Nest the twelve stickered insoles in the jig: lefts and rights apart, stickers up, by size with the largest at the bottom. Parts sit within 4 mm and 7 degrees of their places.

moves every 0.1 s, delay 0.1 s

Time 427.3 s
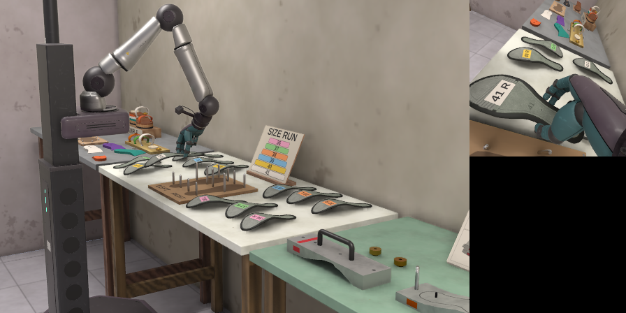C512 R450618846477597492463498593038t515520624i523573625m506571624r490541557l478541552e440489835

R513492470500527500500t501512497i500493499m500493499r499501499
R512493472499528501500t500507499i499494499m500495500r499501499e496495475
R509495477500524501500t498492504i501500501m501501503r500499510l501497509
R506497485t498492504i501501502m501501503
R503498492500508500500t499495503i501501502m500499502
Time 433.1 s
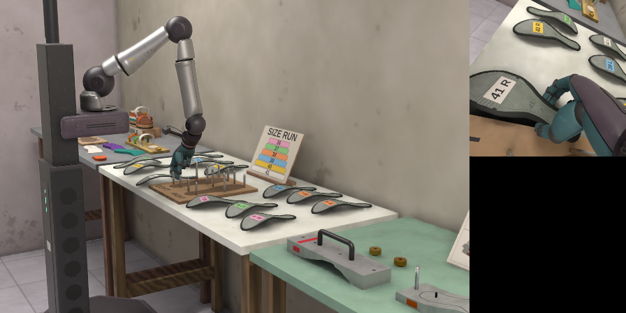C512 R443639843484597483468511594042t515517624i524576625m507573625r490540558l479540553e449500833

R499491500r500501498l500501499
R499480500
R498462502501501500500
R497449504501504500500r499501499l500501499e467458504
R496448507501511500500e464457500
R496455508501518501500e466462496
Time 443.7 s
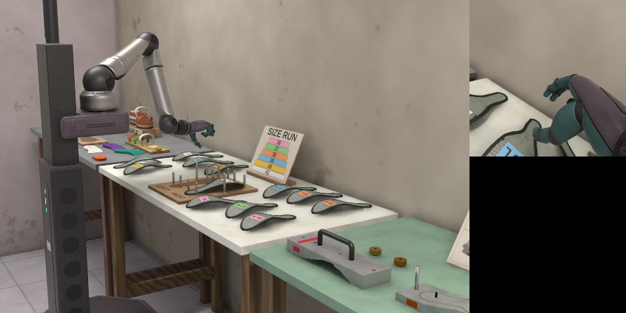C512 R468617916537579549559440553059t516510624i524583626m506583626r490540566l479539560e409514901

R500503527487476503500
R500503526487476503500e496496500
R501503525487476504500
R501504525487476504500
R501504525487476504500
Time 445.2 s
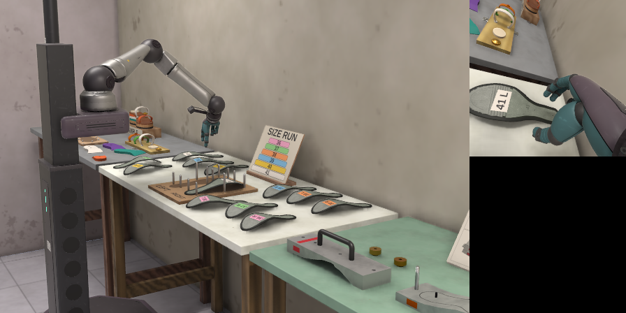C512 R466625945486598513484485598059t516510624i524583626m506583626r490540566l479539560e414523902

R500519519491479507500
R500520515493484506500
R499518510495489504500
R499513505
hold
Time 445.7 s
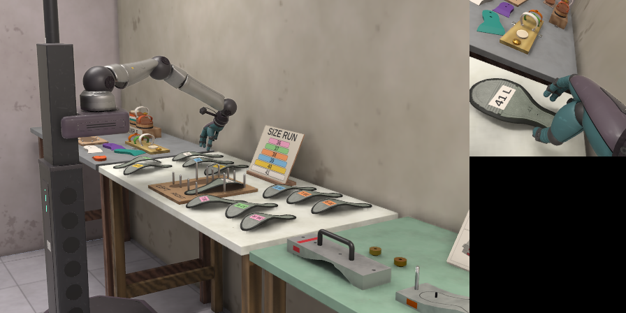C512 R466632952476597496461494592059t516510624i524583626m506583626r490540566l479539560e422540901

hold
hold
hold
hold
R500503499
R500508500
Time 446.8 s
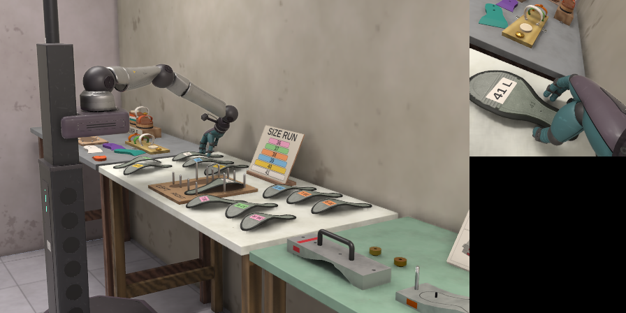C512 R466639953476597495459495591058t515510624i524583626m506583626r490540566l479539560e424547900

R500503499t500505500i500495500m500494500
R499502499t500504500i500495500m500494500
Rt500504500i500494500m500494500
Rt500499500i499500500m500494500
Rt500505500i499497500m500498499
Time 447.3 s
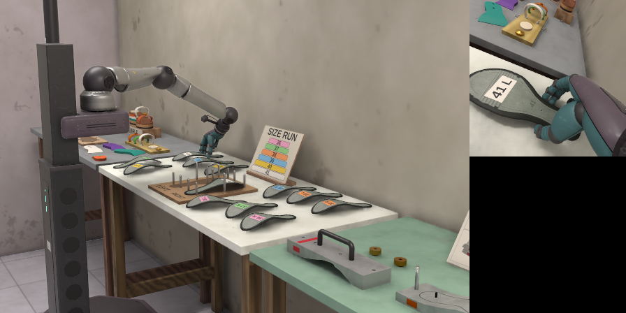C512 R466641953476597495459494591046t515514625i524576626m506574626r490540566l479539560e425549899

Rt501516498i499493499m500494498r500501498l500500498
Rt502526495i499488498m500491497r500500497
Rt502527494i499487497m500489496r500500497l500500497
Rt503528494i499485497m499486496r500500497
R500498499r500500497l501501498
R500490499t503528493m499487496r500500497l501501498
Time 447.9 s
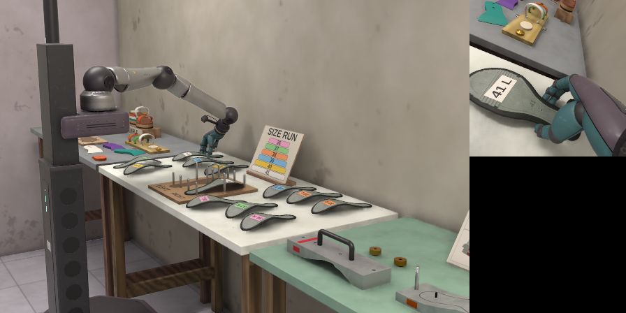C512 R466641953476597495459495591042t514516625i524575625m506573625r490540562l479540556e425549899

R500482498i499486497r500500497l500501498
R499473496501502500500
R499469491500505500500r500501497l500500498
R498470482500511500500
R498475472500518500500l500501498
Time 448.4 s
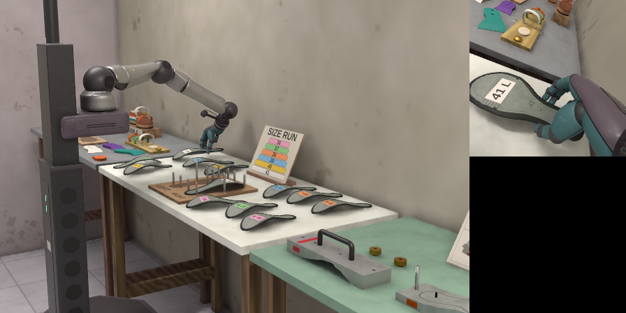C512 R466634952476597496461494592042t515516624i524575625m506572625r490541558l479541553e423543900

R497481464500523501500
R496485460500525501500r499501499l500501499
R496488458500526501500
R496489458499526501500
R496490458499526501500
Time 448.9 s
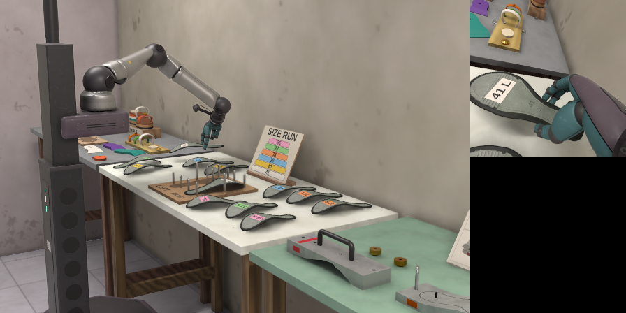C512 R465627939475597504490494599042t515516624i524575625m506572625r490542556l478542551e417526902

R496490458499526501500e487472497
R496491458500527500500e488475497
R497492458500527500500
R497492458500527500500
R496493458500526501500
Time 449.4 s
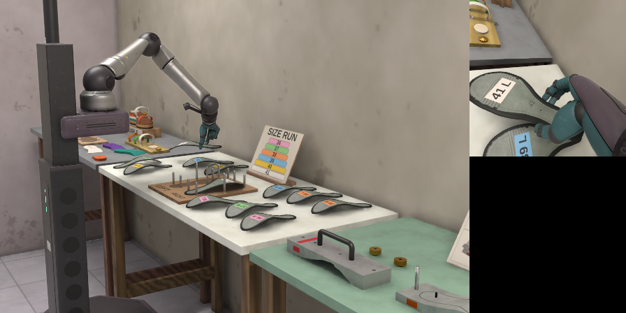C512 R465624924477597512526494596042t515516624i524575625m506572625r490542556l478542551e412515900

R496493458500526501500
R496493458500526501500
R496493458500527501500e492485495
R496493458500527500500
R495494458500527500500
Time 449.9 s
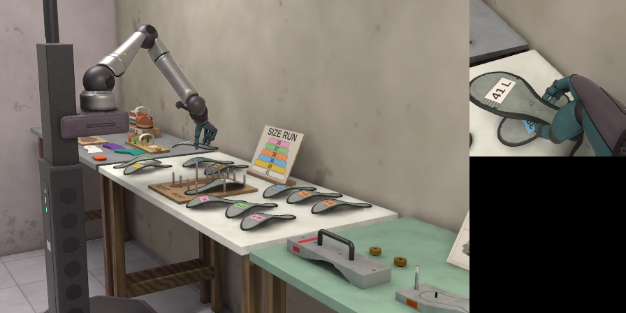C512 R464621909482596520558494581042t515516624i524575625m506572625r490542556l478542551e410507898

R496494458500526500500
R496494458500526501500
R496494459500526501500e493491498
R496494459500527501500
R496495459500527500500
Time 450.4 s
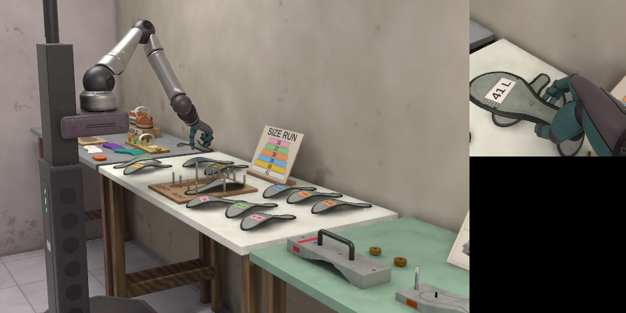C512 R462619893489596525582494557042t515516624i524575625m506572625r490542556l478542551e407502896

R496495459500527500500
R495495459500526500500
R495495459500526500500
R495495459501526500500e495498501
R496496459501527500500
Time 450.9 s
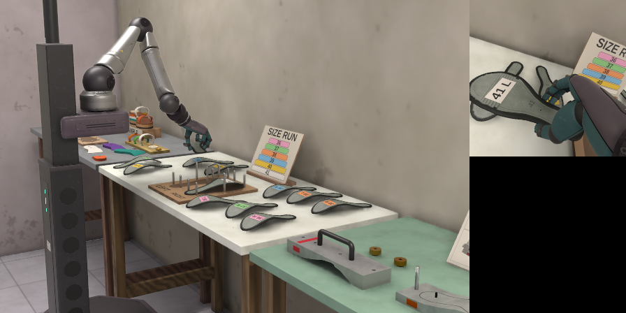C512 R461617878499596527597494524042t515516624i524575625m506572625r490542556l478542551e405500895

R496496459501527500500
R496496459500527500500
R496496459500527500500
R495496459500527500500
R495497460501527500500e497501502
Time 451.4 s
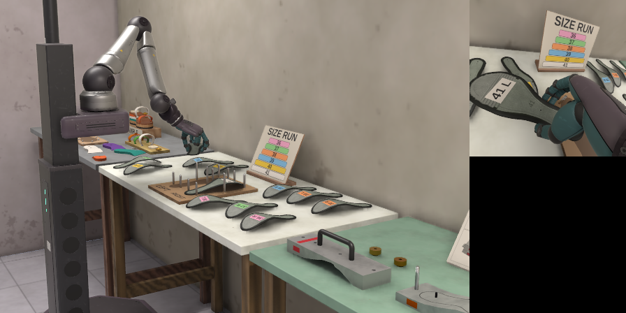C512 R460616863508596526599494489042t515516624i524575625m506572625r490542556l478542551e403499895

R495497460501526500500
R496497460500526500500
R496497460500527500500
R496498460500527500500
R496498460500527499500
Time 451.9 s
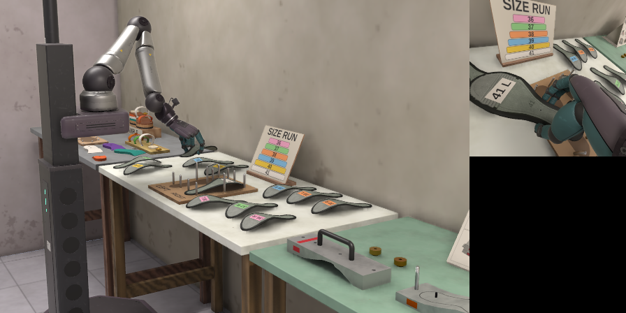C512 R459615848517596522589495455042t515516624i524575625m506572625r490542556l478542551e403499895

R496499460500527499500
R496500460500527499500
R496501461500526500500
R496502462501525500500
R496504465501523500500
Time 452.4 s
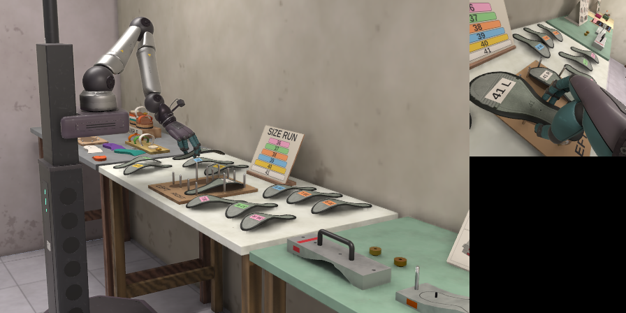C512 R458615833524596515568494427042t515516624i524575625m506572625r490542556l478542551e406500895

R497505472500519499500e511512502
R498507479500514499500e509514505
hold
R499503493500504500500
hold
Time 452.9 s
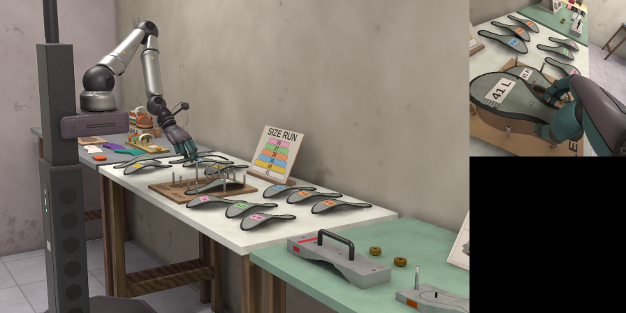C512 R458617824528596510551494414042t515516624i524575625m506572625r490542556l478542551e410503895

hold
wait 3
R500504499501499499500t503524495i499488498m500490498r500501500
R500508498502498498500t503521496i499489498m500492498
R499514498503497497500t502519496i499490498
R499518498t502517497i499491498m499493498
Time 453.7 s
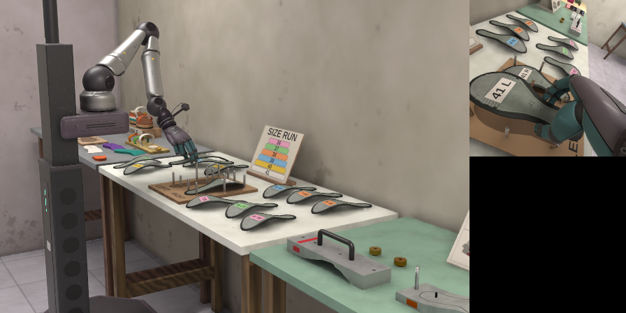C512 R458618824528595510551494414043t515516625i524575626m507573626r490542556l478542551e412505895

R499521498t501516497
R499523499501499499500t501515498m499494499
R499526499i500492499
R499530499t501515498m500495499
R500531499t501515498e511538508
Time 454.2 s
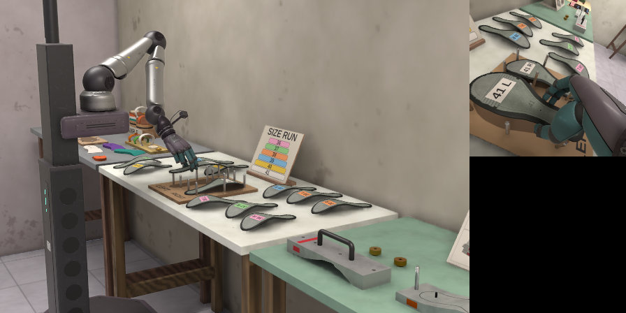C512 R458626823530595513553495415043t516516625i523575625m506573626r490543556l478542551e418515897

R499529498e509536507
R500522499t500514498e506526505
R499514499t500511498i500494499m500496499e503516503
R500507499t500504500i500498500m500499500e501510501
R499504499t501499500i500501500m500501500
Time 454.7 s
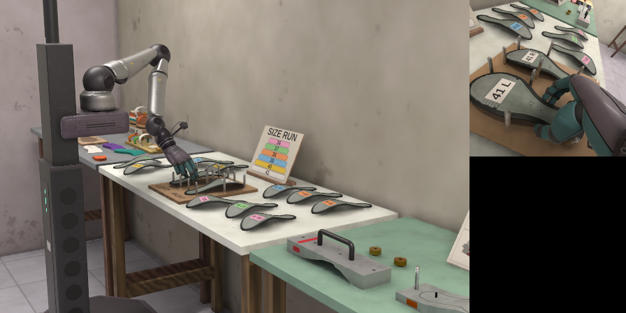C512 R458637823530594513553495415044t515516624i524575626m506573626r490543556l478542551e422527899

Rt501497500i500503500m500503500
Rt501496500i500505500m500505500
R500500499t500493500i500508500m500510500r500500503l500498503
Rt499497500i500505500m500507500r500499504l500499503
Rt499500500r500498507l500499504
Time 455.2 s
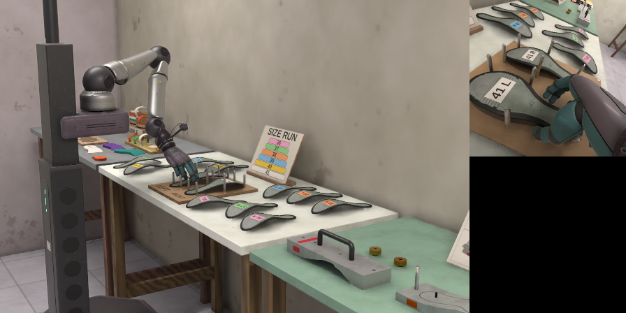C512 R458638823530594513553495415055t516510625i524581626m506579626r490543557l478541552e422529899

Rl500500503
Rr500501503l500500503
R500498499r500500502
R499492499r500500502
R499482499l501500501
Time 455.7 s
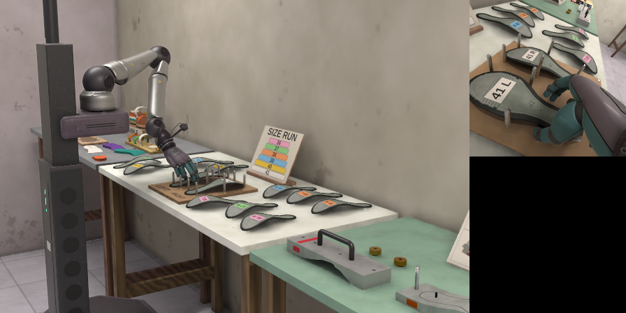C512 R458638823530594513553495415058t515510625i524583626m506583626r490541564l478541557e422529899

R499466499r500499501
R501452501
R506448512498500497500l500499501e459446501
R513451525496499493500e436462516
R521461541495498488500e417491532
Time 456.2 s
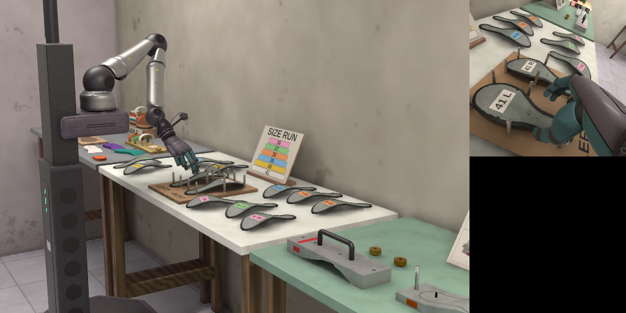C512 R458625824530594513553494415058t515510625i524583626m506583626r490540566l478540558e417514897

R528470554496497484500e409516538
R533480562499496483500e413532536
R535488566501494484500e424541530
R536494567502493488500e443537520
R537498567502492493500
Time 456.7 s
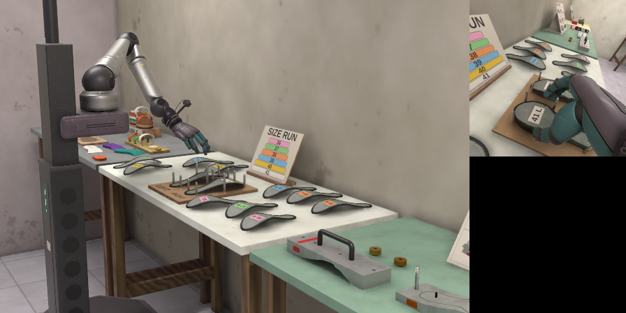C512 R469614843546588510554481418058t515510625i524583626m506583626r490540566l478540559e386517909

R538502566500492501500
R539505565497492508500
R537507560494493515500
R534509554491495520500
R530509546489496522500
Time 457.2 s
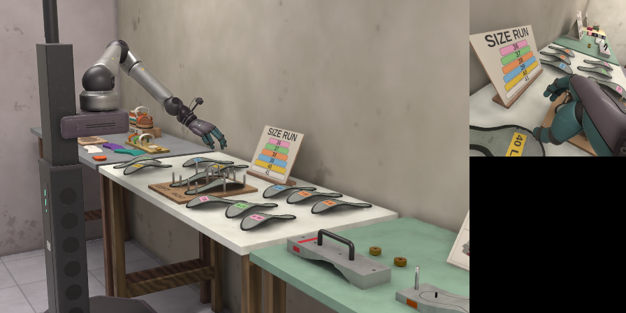C512 R484615869544589514562481424058t515510625i524583626m506583626r490540566l478540559e378523912

R526510540488497523500
R523512535488497523500
R521514532487498524500
R520517529487498524500
R519520528486499523500
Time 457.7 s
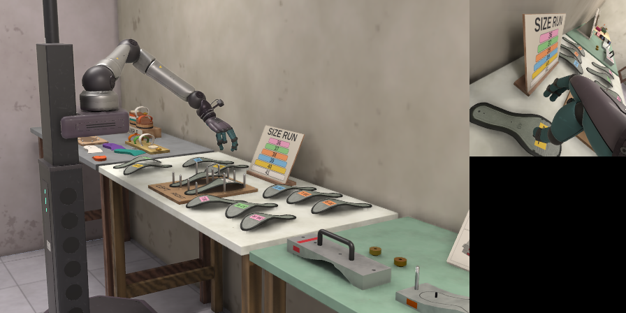C512 R493620885515599501570490429058t515510625i524583626m506583626r490540566l478540559e391522910

R517526525487499522500
R515530522488499519500
R510530515491500514500
R506525509495500509500
R502516503
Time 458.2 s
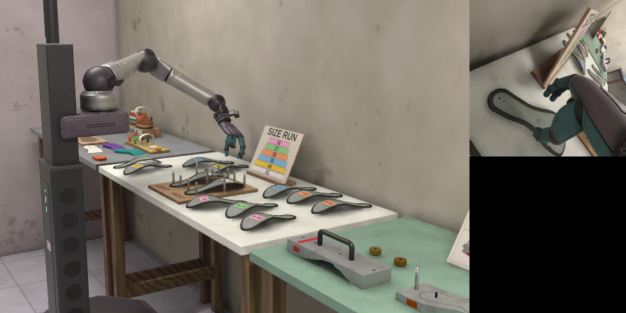C512 R498630894488598483572497431058t515510625i524583626m506583626r490540566l478540559e407533908

hold
R500503499
R500501499500500500500
hold
hold
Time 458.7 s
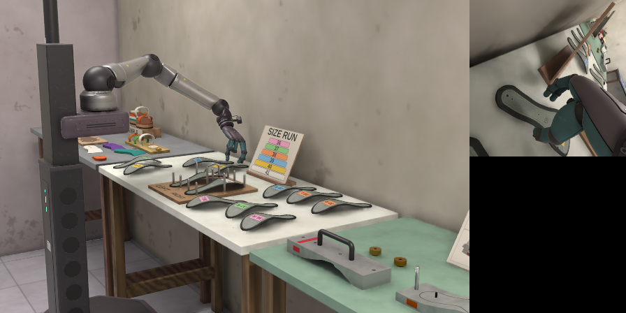C512 R499634895484597481572499431058t515510625i524583626m506583626r490540566l478540559e411537907

R500508499
R499515499
R499519499
R499517499t500505500i500496500m500495500
R500512499
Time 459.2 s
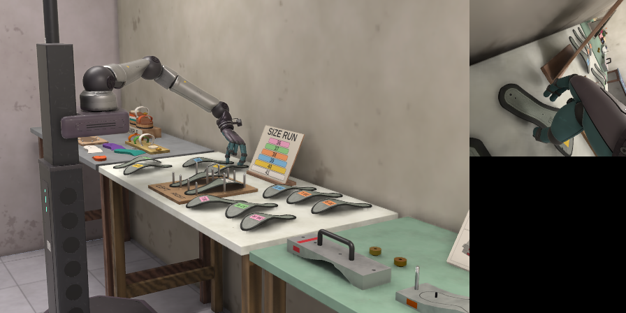C512 R499637895484597481572499431058t515510625i524583626m506583626r490540566l478540559e411540907

R500507499i500496500m500494500
R500503499t500504500i500494500m500494500
Rt500504500m500494500
Rt500499500i500494500m500500499
Ri500493499
